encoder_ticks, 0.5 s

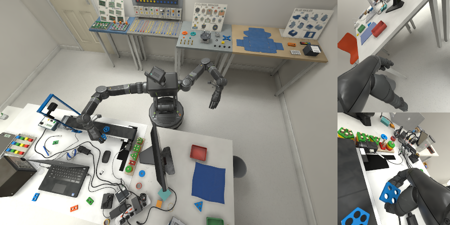R joints -26 104 58 72 117 -72 -35, 560 -527 128, 0 0 -100, 89 46 0, 47, tips 15 15 124, 24 78 125, 6 78 125, -10 42 56, -22 42 51. L joints 105 140 -73 127 124 -69 -39, 247 471 74, 1 0 -100, -91 42 0, 96, tips 15 12 123, 21 -106 124, 4 -106 125, -13 -107 122, -28 -104 102. Torso joints 83. Base. Camera 909 52 1163, -47 -1 -88, 5 100 -3
1749,3235,2705,2865,3375,1227,1654,47,15,15,124,24,78,125,6,78,125,-10,42,56,-22,42,51,3246,3639,1213,3489,3456,1264,1600,96,15,12,123,21,-106,124,4,-106,125,-13,-107,122,-28,-104,102,83,0,0,2048

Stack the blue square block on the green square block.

1789,3313,2633,3105,3170,1369,2183,33,15,32,121,23,69,124,6,70,123,-11,42,56,-21,41,52,3246,3639,1213,3489,3456,1264,1600,96,15,12,123,21,-106,124,4,-106,125,-13,-107,122,-28,-104,102,83,0,0,2048
